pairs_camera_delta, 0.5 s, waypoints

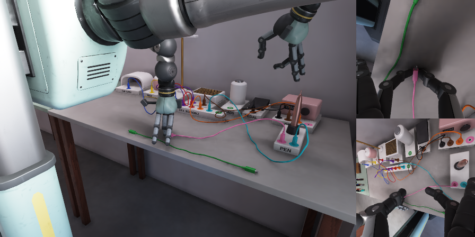R 292 -188 723, -22 58 79, 75 62 -24, 40, tips 0 -30 145, 23 102 129, 0 28 146, -23 101 131. L -39 52 862, 1 93 37, 20 -37 91, 10, tips 0 14 144, 23 -101 131, 0 -13 147, -23 -98 133. Base. Camera 1180, -1 -92 -39

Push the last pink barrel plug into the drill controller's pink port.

R: position x=+0 y=+0 z=+0 grip=-1 thumb thumb_x=+0 thumb_y=+0 thumb_z=+0 index index_x=+0 index_y=+0 index_z=+0 middle middle_x=+0 middle_y=+0 middle_z=+0 ring ring_x=+0 ring_y=+2 ring_z=-2 | L: position x=+0 y=+2 z=+0 rotation rx=-0.2 ry=+0.0 rz=+0.0 grip=-10 thumb thumb_x=+0 thumb_y=-7 thumb_z=-3 index index_x=+0 index_y=+8 index_z=+6 middle middle_x=+0 middle_y=+13 middle_z=-6 ring ring_x=+0 ring_y=+5 ring_z=+4 | base forward=+0 left=+0 turn_left=+0.0
